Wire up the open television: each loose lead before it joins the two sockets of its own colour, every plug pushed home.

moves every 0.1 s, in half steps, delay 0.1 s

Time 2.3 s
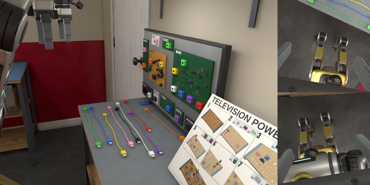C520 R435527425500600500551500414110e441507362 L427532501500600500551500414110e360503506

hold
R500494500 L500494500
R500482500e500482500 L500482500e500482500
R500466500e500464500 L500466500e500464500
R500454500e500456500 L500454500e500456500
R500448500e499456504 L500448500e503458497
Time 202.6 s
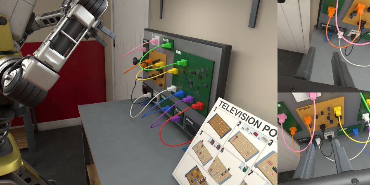C520 R479528509576558529535501406030e470496428 L463544550566571525535500406030e358522553

done
